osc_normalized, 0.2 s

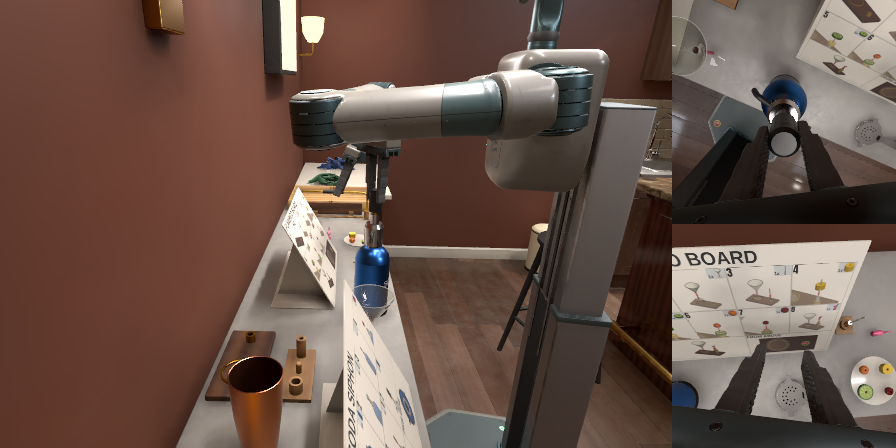R 560 -258 290, 34 -1 -94, -4 -100 0, 43. L 413 -6 350, -1 0 -100, 68 -73 -1, 34. Base. Camera 320 1069 652, 17 -93 -34, -98 -19 2

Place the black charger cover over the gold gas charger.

[0.000, 0.000, 0.000, 0.000, 0.000, 0.000, 0.33, 0.000, 0.001, -0.050, 0.000, 0.000, 0.000, 1.00, 0.000, 0.000, 0.000]
